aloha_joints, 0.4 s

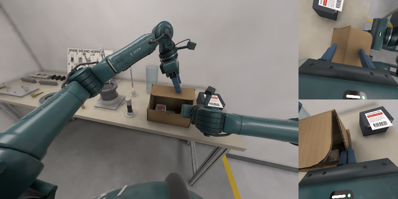R joints 83 37 -91 128 -154 90 91, 497 -99 108, 84 0 -55, 0 -100 0, 3. L joints 91 13 -63 72 -85 94 -30, 521 -23 211, 1 -42 -91, -100 1 -1, 69. Torso joints 245. Base. Head 13 37. Camera 114 19 427, 78 17 -60, 22 -98 0
[1.582, 0.230, -1.105, 1.259, -1.488, 1.642, -0.520, 0.63, 1.453, 0.642, -1.589, 2.227, -2.689, 1.579, 1.589, 0.02, 0.245, 0.000, 0.000, 0.000, 0.219, 0.649]

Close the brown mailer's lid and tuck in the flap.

[1.524, 0.227, -1.140, 1.234, -1.524, 1.592, -0.578, 0.63, 1.455, 0.643, -1.584, 2.226, -2.682, 1.576, 1.587, 0.04, 0.245, 0.000, 0.000, 0.000, 0.217, 0.649]
